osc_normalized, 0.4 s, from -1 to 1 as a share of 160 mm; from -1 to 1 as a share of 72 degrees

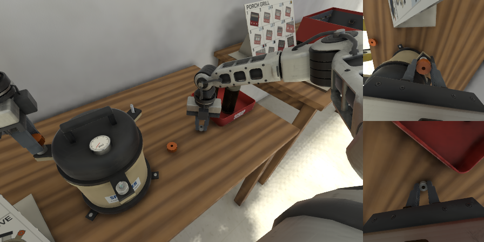R 477 -326 22, 0 0 -100, -58 -81 0, 20. L 481 125 202, 0 0 -100, 100 7 0, 34. Base. Camera 111 -39 508, 62 -34 -70, -48 -88 0

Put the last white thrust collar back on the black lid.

[0.052, 0.349, 0.460, -0.005, 0.000, 0.014, 0.99, 0.000, 0.000, 0.000, 0.000, 0.000, 0.000, 0.99, 0.000, 0.000, 0.000]
